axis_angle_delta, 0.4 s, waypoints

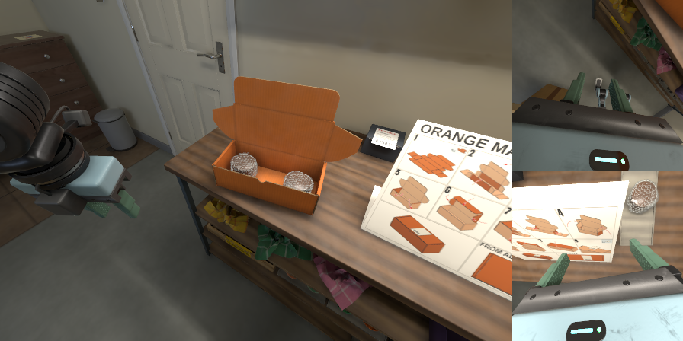R 342 -627 1057, 40 -14 -91, -33 -94 -1, 110. L 392 251 1026, 18 -1 -98, 0 -100 0, 45. Base. Camera 194 3 1319, 72 3 -69, 4 -100 0

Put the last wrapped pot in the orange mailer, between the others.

right position: -4.5 -10.2 -1.8; rotation: -0.08 -0.24 0.97 3.0
left position: -0.1 0.0 -0.1; rotation: 0.39 0.92 -0.01 0.2
base: 0.0 0.0 0.0
